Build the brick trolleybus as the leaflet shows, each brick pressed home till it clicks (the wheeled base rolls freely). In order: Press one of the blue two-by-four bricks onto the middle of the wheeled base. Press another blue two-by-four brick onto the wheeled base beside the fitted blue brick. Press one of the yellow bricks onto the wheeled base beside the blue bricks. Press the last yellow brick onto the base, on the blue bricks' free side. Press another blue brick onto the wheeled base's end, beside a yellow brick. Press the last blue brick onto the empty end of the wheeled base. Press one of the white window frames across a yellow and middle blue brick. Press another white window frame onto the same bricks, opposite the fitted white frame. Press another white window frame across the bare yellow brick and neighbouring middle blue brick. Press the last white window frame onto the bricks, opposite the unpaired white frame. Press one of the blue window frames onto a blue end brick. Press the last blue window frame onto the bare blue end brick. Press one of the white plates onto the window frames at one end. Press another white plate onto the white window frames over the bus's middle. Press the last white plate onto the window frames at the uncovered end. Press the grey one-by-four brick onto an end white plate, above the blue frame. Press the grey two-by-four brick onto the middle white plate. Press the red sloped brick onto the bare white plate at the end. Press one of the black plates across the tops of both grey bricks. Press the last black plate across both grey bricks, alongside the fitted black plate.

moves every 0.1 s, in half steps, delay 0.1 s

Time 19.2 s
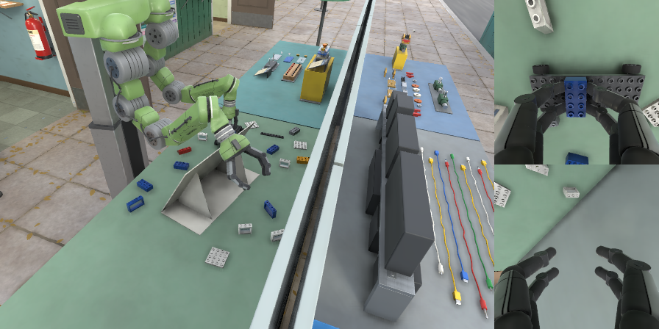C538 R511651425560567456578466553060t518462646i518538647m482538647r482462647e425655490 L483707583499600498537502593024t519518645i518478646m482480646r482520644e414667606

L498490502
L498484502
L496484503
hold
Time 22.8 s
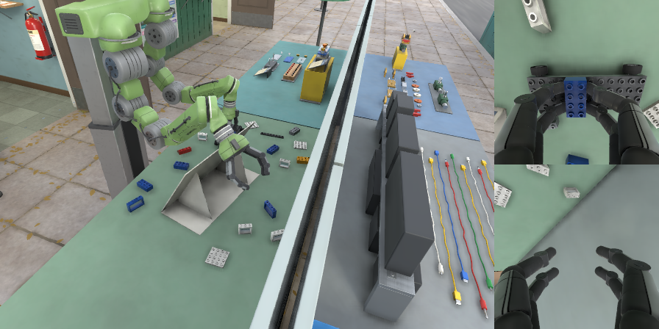C538 R510651425560567456578465553060t518462646i518538647m482538647r482462647e425655490 L483708584498600498538502593024t519518645i518478646m482479646r482520644e414668606

L497504505
L497502505
hold
L496502501
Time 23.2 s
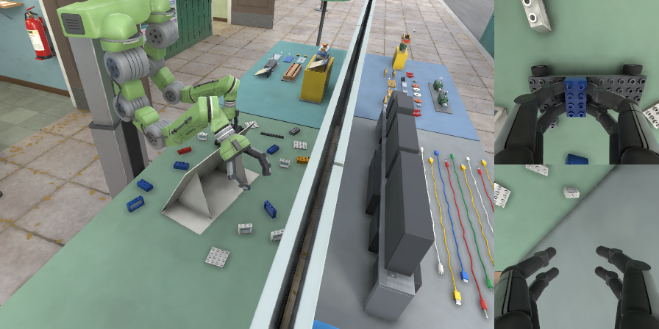C538 R511651425560567456578466553060t518462646i518538647m482538647r482462647e425655490 L483708584498600498538503593024t519518645i518478646m482480646r482520645e413668607

hold
hold
hold
hold
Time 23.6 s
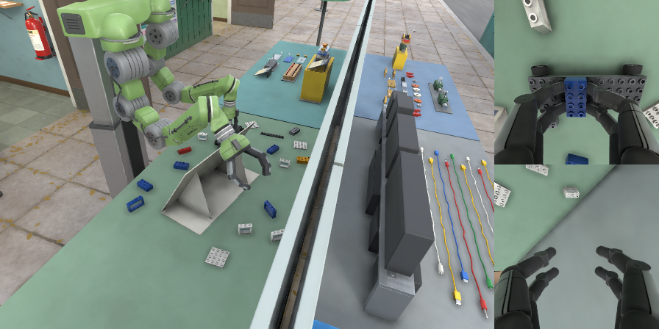C538 R511651425560567456578466553060t518462646i518538647m482538647r482462647e425655490 L483708584499600497537503593024t519518645i518478646m482480646r482520645e413668607

Lt500477490i500534484m500534483r500468485
Lt500493498i500511497m500511497r500490497
Lt500501500i500500501m500500501r500500501
Li500499500m500499500r500501500
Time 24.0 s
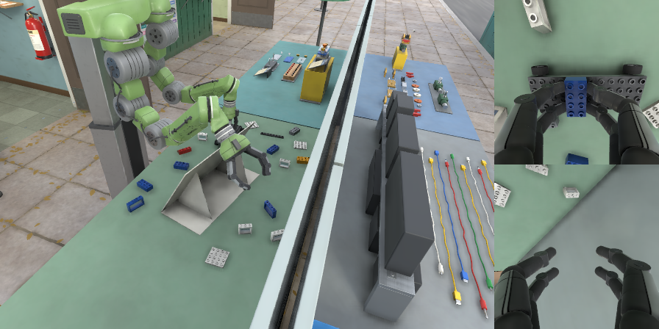C538 R511651425560567456578466553060t518462646i518538647m482538647r482462647e425655490 L483708584499600497537503593026t519519645i518478646m482479646r482521645e413668607

Lt500501500i500499500m500499500r500501500
Lt500502499i500499499m500499499r500501499
Lt500506500i500496500m500494500r500505500
Lt500508501i500494500m500492500r500508501
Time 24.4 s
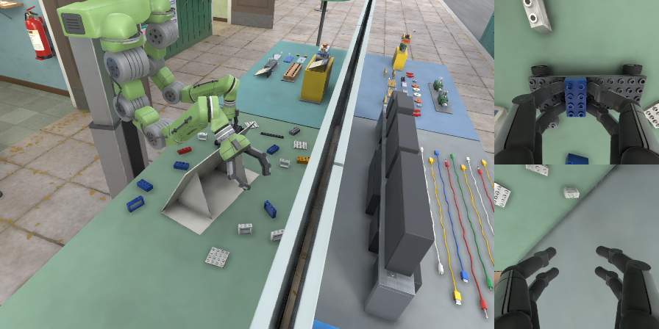C538 R511651425560567456578466553060t518462646i518538647m482538647r482462647e425655490 L483708584499600497538503593031t519522645i518475646m482477646r482523645e413668607

Lm500492500r500509501
Lt500506501i500498500r500508502
L498496500t500504501m500499500r500507502
L498470500r500504501
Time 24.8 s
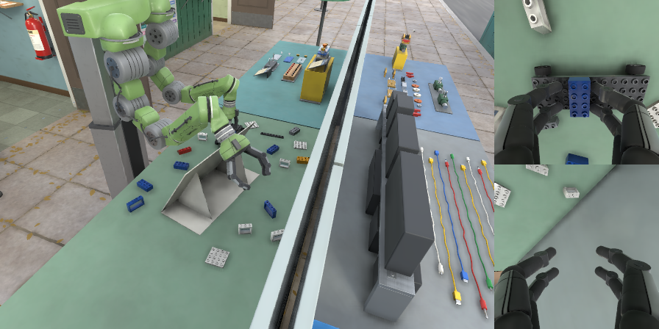C538 R511651425560567456578466553060t518462646i518538647m482538647r482462647e425655490 L483708584499600498538503593044t519530646i518470646m482469646r482530646e413667607

L508442499t499500500i500502500m500502500r500499500
L540434486500506500500t500504500i500496500m500496500r500502500
L574446472502512500500t500513501i500486501m500487501r500511501
L599472461502514500500t500517500i500480500m500481500r500517500
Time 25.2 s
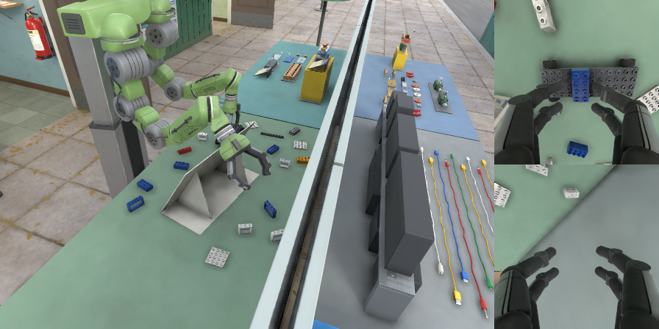C538 R511651425560567456578466553060t518462646i518538647m482538647r482462647e425655490 L487698582498600498539503592046t518532646i518470646m482469646r482533647e418661605

L612494457500516498500t500514500m500485500
L616504456500516498500
L614504456501516496500
L612504457501516496500
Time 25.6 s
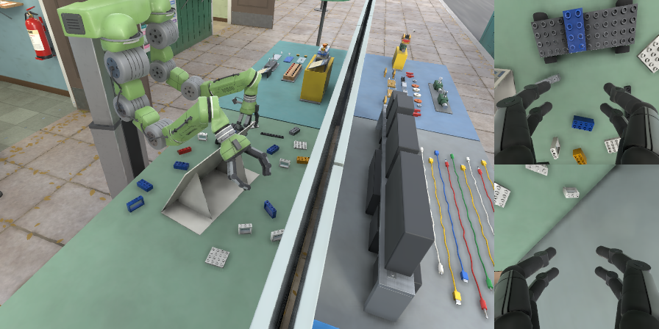C538 R512651425560567456578466553060t518462646i518538647m482538647r482462647e425655490 L513696572497600499551502586083t518550647i518451646m482451647r482549647e447655595

L610506457499516496500
L600510461499516494500
L587518467501514494500
L561526478501510494500
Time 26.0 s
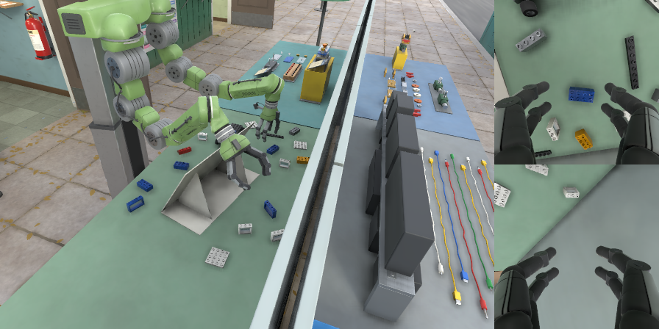C538 R511651425560567456578466552060t518462646i518538647m482538647r482462647e424655490 L533697564498600500559501580084t518550647i518451646m482451647r482549647e463648589

L535528489
L514520497499502496500
hold
hold
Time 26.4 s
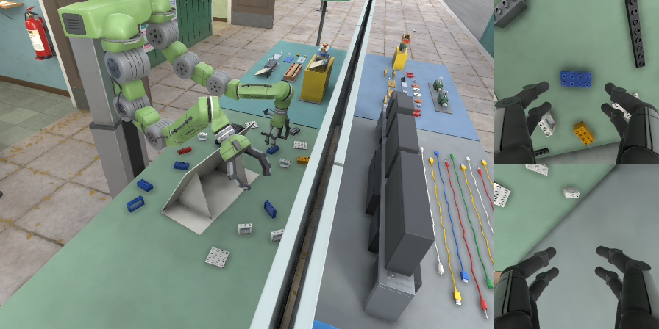C538 R511651425560567456578466553060t518462646i518538647m482538647r482462647e424655490 L543703560499600501563500577084t518550647i518451646m482450647r482549647e470643586

hold
L500524498498502498500t500497500i500502500m500501500r500499500
L501550494t500496500i500503500m500503500r500497500
L497556496t500495499i500506500m500506500r500494500
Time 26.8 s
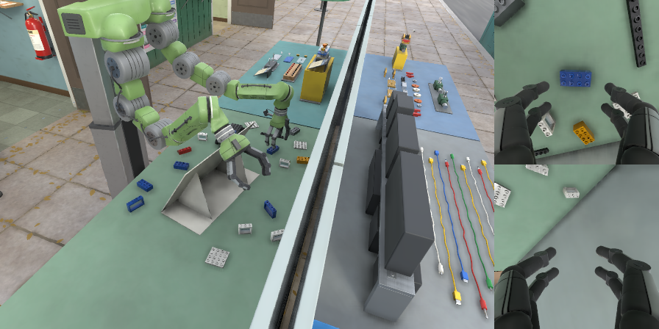C538 R511651425560567456578466553060t518462646i518538647m482538647r482462647e424655490 L543705560500600500564500577083t518550647i518451646m482451647r482549647e470644586

L498546500t500489499i500516499m500517499r500483499
L496534503t500501500i500503500m500503500r500497500
L498518502t500503500i500496500m500496500r500504500
hold
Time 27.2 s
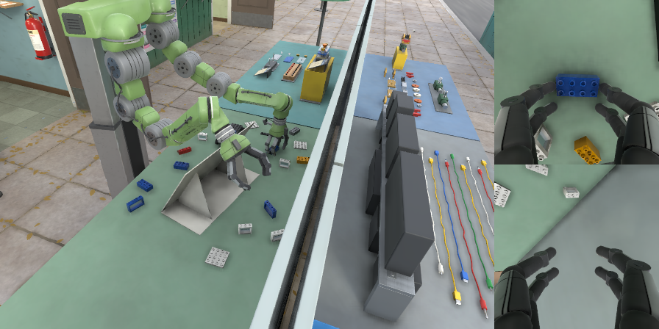C538 R511651425560567456578466553060t518462646i518538647m482538647r482462647e424655490 L543715559500600500564500577064t518541646i518462646m482462646r482538646e470645586

L496500503t500501500
Lt500497500i500504500m500504500r500496500
Lt500491500i500511500m500510500r500490500
Lt500488500i500512500m500512500r500488500
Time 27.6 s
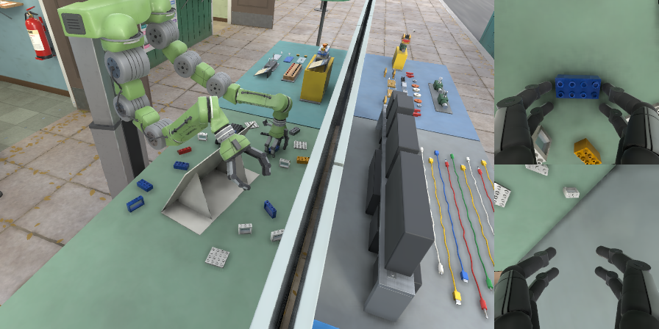C538 R511651425560567456578466553060t518462646i518538647m482538647r482462647e424655490 L543716559500600500564500577074t518545646i518455646m482455646r482545646e470645586

Lt500488500i500512500m500512500r500488500
Lt500501500i500499500m500512500r500488500
Lt500499500i500501500m500508500r500492500
Lt500486497i500521496m500516496r500484496
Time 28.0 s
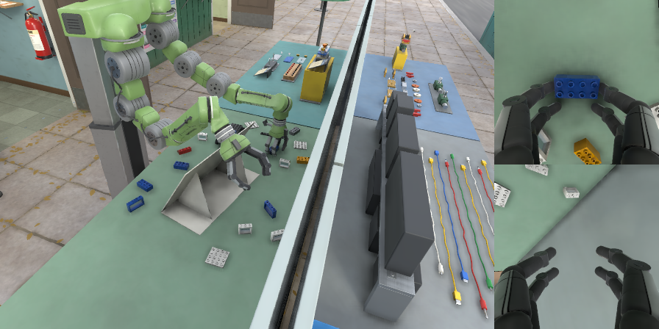C538 R511651425560567456578466553060t518462646i518538647m482538647r482462647e424655490 L543716559500600500564500577060t518538647i518462647m482469647r482531647e470645586

Lt500471492i500540488m500531487r500469487
Lt500462486i500552477m500540478r500460478
L496492503m500528484r500472484
L496480503t500459485i500554475m500521489r500479489
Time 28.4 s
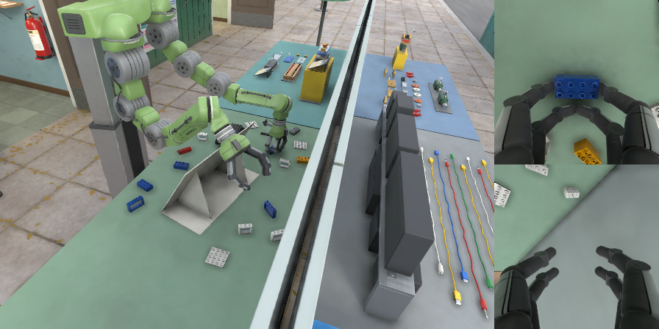C538 R511651425560567456578466553060t518462646i518538647m482538647r482462647e424655490 L543716559500600500564500577057t518536646i518463646m482495638r482505638e470645586

L498460502t500460485i500555474
L498442502
L496440503
L496448503
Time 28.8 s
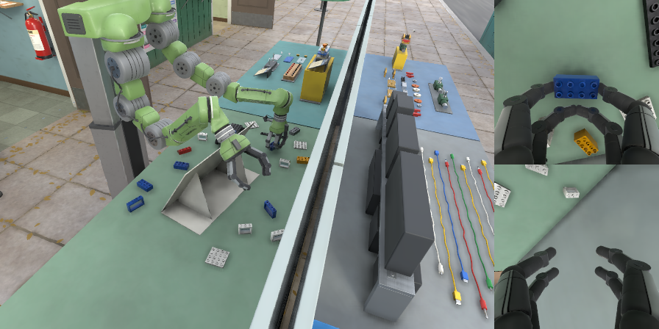C538 R511651425560567456578466553060t518462646i518538647m482538647r482462647e424655490 L543707559501600500564500577056t518535646i518463646m482495639r482505639e470644586

L498470502
L498488502
hold
hold
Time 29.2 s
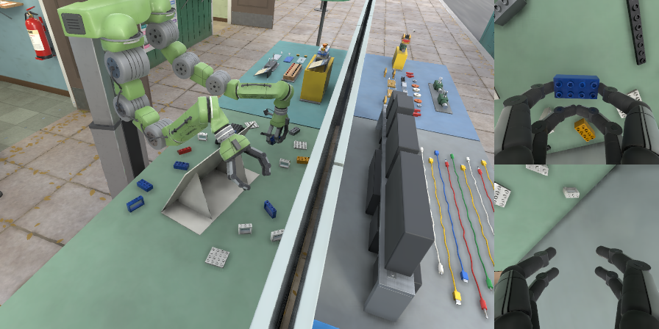C538 R511651425560567456578466553060t518462646i518538647m482538647r482462647e424655490 L543702559501600500564500577056t518535646i518463646m482495639r482505639e470643586

L478496514500482500500
L457494529498460500500
L437492542498442500500
L424490549500430502500
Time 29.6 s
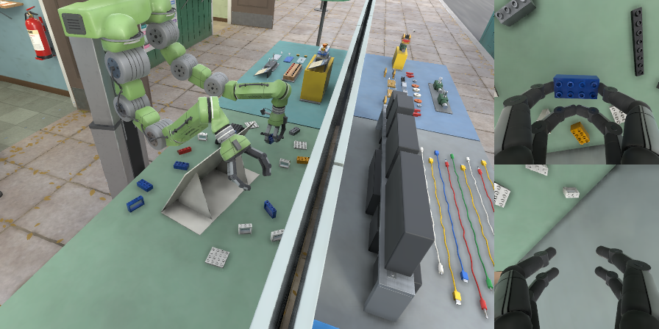C538 R511651425560567456578466553060t518462646i518538647m482538647r482462647e424655490 L537701563501600499548500588056t518535646i518463646m482495639r482505639e462650590

L418490552500422502500
L420490552500422502500
L421490554500422502500
L421490554500422502500e433516531
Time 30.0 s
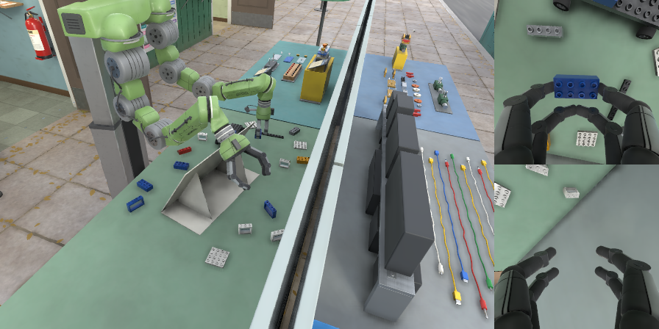C538 R511651425560567456578466553060t518462646i518538647m482538647r482462647e424655490 L523699572501600499501501600056t518535646i518463646m482495639r482505639e450654595

L420490552498422502500
L420492552498422502500
L421492554501422504500
L423492553501424504500
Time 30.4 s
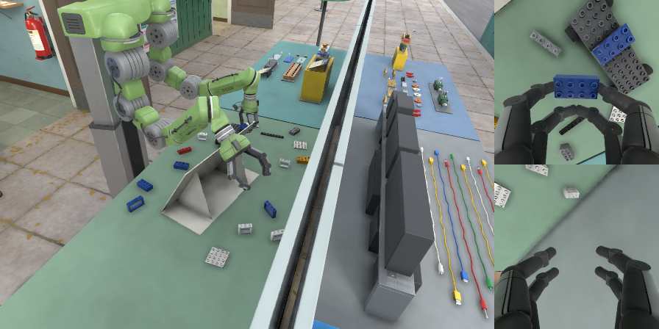C538 R511651425560567456578466553060t518462646i518538647m482538647r482462647e424655490 L506697583501600499446502584056t518535646i518463646m482495639r482505639e433657602

L428498548500428502500
L434506541500436502500
L453518529500454502500
L471524520500472502500
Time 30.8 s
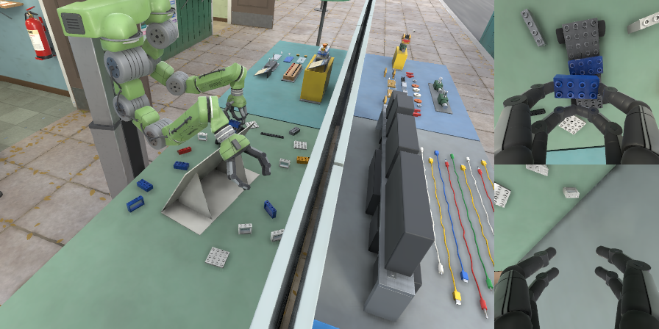C538 R511651425560567456578466553060t518462646i518538647m482538647r482462647e424655490 L491697593501600499411501545056t518535646i518463646m482495639r482505639e417655607

L486518511
hold
hold
L498498500500500500500
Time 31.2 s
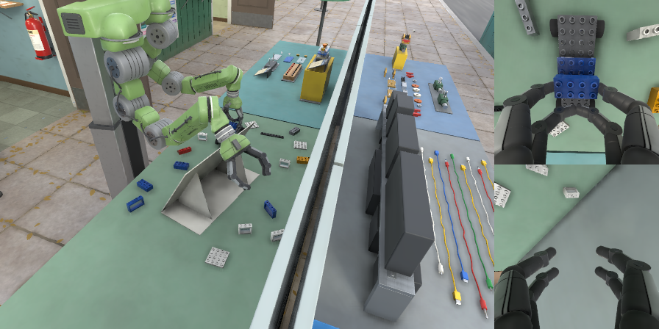C538 R511651425560567456578466553060t518462646i518538647m482538647r482462647e425655490 L487700596500600499406500534056t518535646i518463646m482495639r482505639e413656608

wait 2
L498500502
hold
L498500502
L501504508
L505512515500498500500
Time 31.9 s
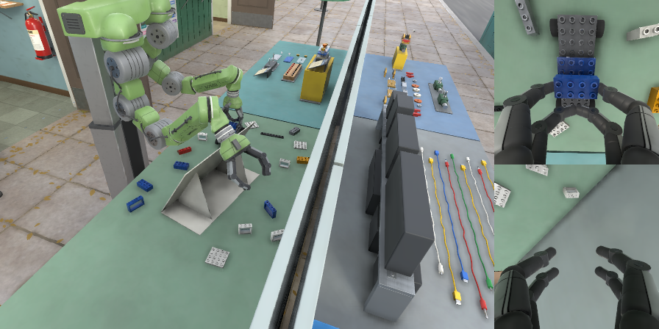C538 R511651425560567456578466553060t518462646i518538647m482538647r482462647e425655490 L487700596500600499406500534056t518535646i518463646m482495639r482505639e413656608

L502520512
L501524504
L498518500500500498500
L498512498
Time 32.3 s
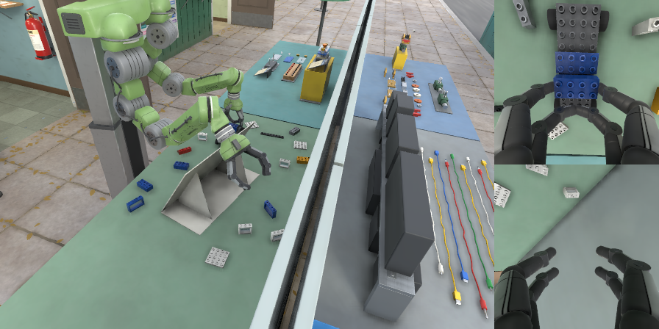C538 R511651425560567456578466553060t518462646i518538647m482538647r482462647e425655490 L488704598500600500406500533056t518535646i518463646m482495639r482505639e413658608

L496508499
L498508500
L498506500
L498506498
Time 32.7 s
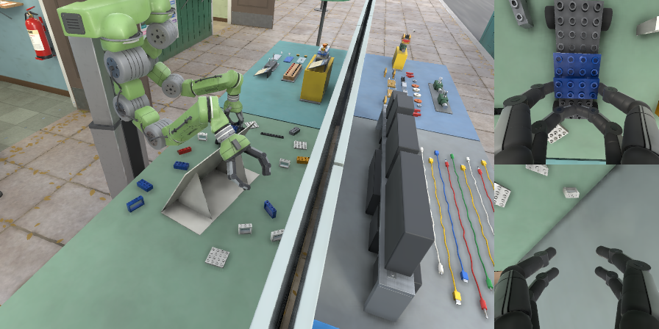C538 R511651425560567456578466553060t518462646i518538647m482538647r482462647e425655490 L488707597500600499406501533056t518535646i518463646m482495639r482505639e412659608

L496504499
L494502501
L498504500
L502504500
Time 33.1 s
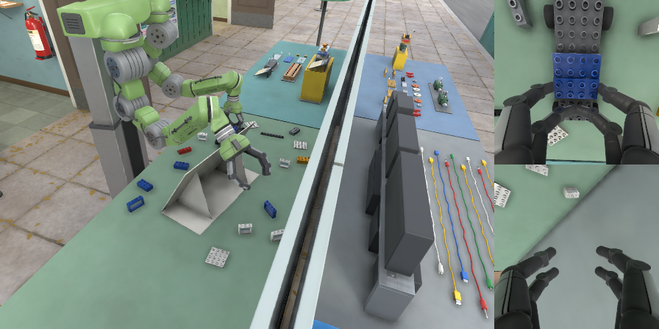C538 R511651425560567456578466553060t518462646i518538647m482538647r482462647e425655490 L487708597501600499406501533056t518535646i518463646m482495639r482505639e412660608

L500510500
L498516500
L498522500
L498528502
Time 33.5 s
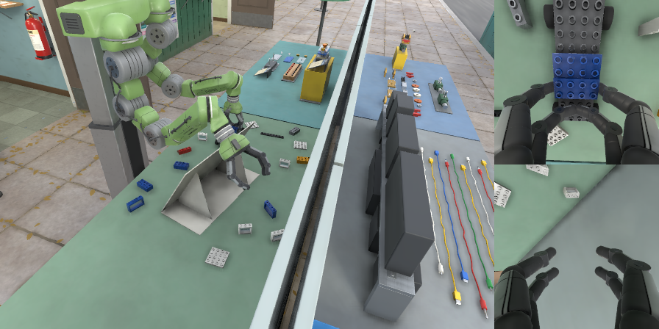C538 R511651425560567456578465553060t518462646i518538647m482538647r482462647e425655490 L488708597501600499406501533056t518535646i518463646m482495639r482505639e412660608

L498530502
L498530502
L498530502i500554476m500521487r500479487
L496528503
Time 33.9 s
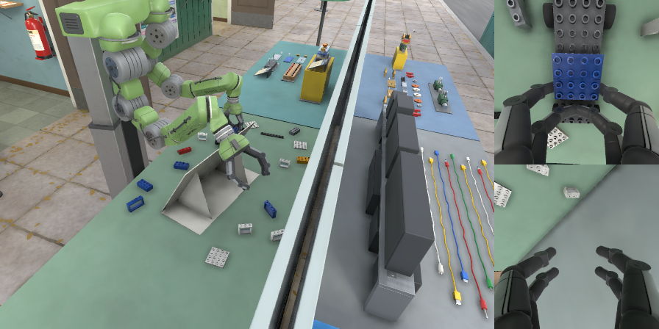C538 R510651425560567456578465553060t518462646i518538647m482538647r482462647e425655490 L488709597501600498406502533056t518536646i518464645m482495639r482505639e413660608

L496516503
L496504503e498506500
L498504502e500506500
L498504502e500504500
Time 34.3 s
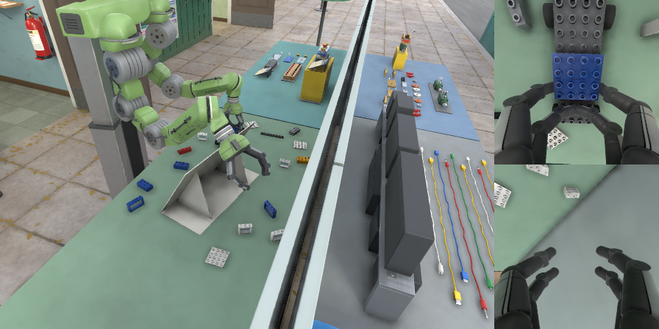C538 R511651425560567456578465552060t518462646i518538647m482538647r482462647e425655490 L488709597501600498406501533056t518536646i518464646m482495639r482505639e412661608

hold
hold
hold
hold
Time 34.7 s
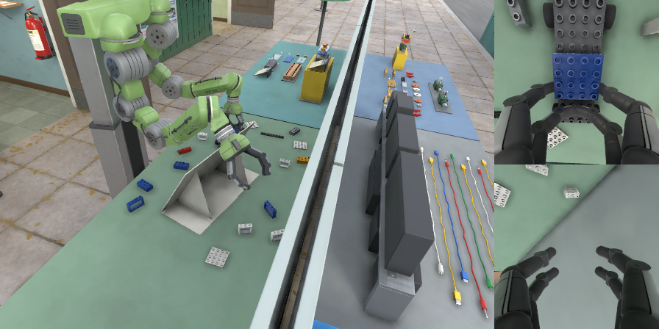C538 R511651425560567456578466553060t518462646i518538647m482538647r482462647e425655490 L488709597501600499406501533056t518536646i518464646m482495639r482505639e412661608

hold
Lt500468490i500543485m500516490r500484490
Lt500489498i500516498m500506497r500494497
Lt500501500i500500501m500500501r500500501
Lt500501500i500499500m500499500r500501500
Lt500501500i500499500m500499500r500501500
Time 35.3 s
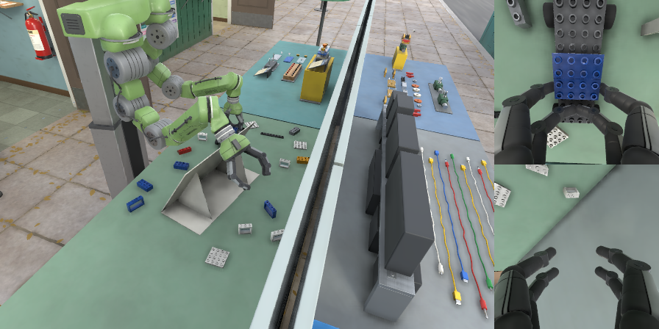C538 R511651425560567456578466553060t518462646i518538647m482538647r482462647e425655490 L488709597501600499406501533061t518538646i518461646m482493641r482507641e412661608

Lt500502500i500499500m500498499r500502499
Lt500505500i500496500m500492502r500508502
Lt500511500i500489500m500476505r500524505
Lt500511500i500488500m500462506r500538506
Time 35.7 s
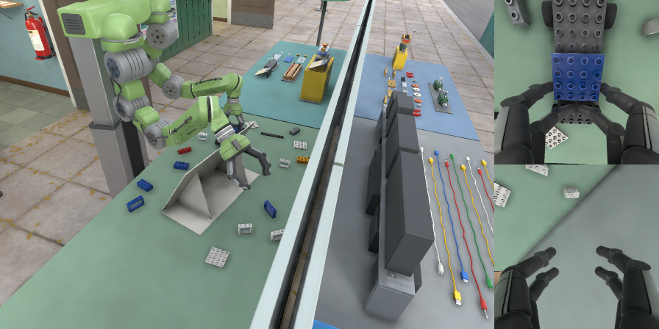C538 R511651425560567456578466553060t518462646i518538647m482538647r482462647e425655490 L488710597501600499406501533067t518542646i518459646m482489641r482510640e412661608

Lt500505500i500493500m500459504r500542504
Lt500499500i500499500m500466502r500537502
Lt500497500i500503500m500487500r500521500
L500494502t500496500i500505500m500502500r500499500
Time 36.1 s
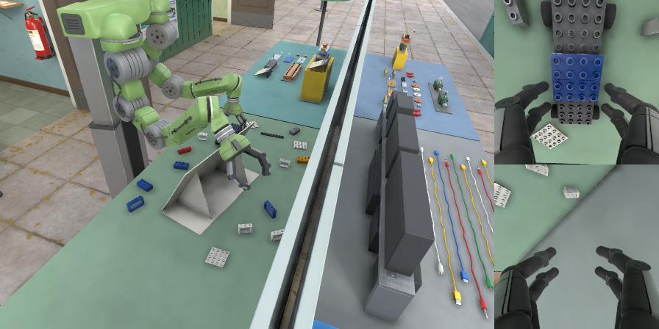C538 R511651425560567456578466553060t518462646i518538647m482538647r482462647e425655490 L488710597500600500406501533081t518548646i518451646m482448646r482555646e412661608

L498470502m500507501r500492501
R496498501 L496442501r500492501
L496414501
L498400500t500505500i500496500m500497500r500502500
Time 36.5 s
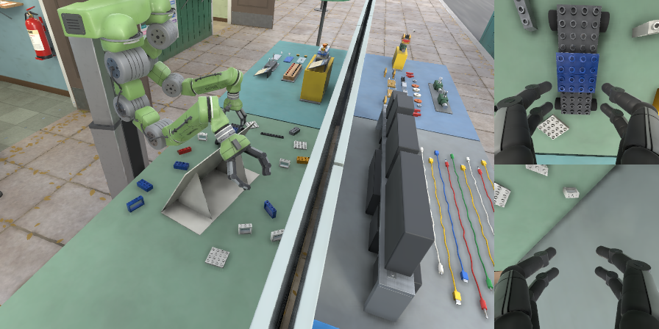C538 R511651425560567456578466553060t518462646i518538647m482538647r482462647e425655490 L487701597501600499406501533075t518545646i518454646m482454647r482547646e413658608

L500416502e518456497
L498444502e516476497
L498472502e510488500
Re500500500 Le504492499
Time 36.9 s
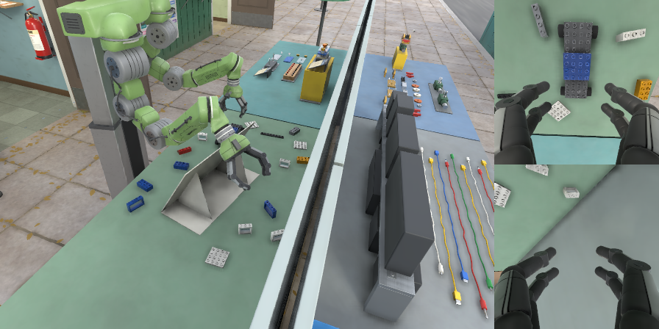C538 R511651425560567456578466552060t518462646i518538647m482538647r482462647e425655490 L488685597501600499406501533083t518550646i518451646m482451647r482550646e415650608

hold
hold
B501499499
B505495490
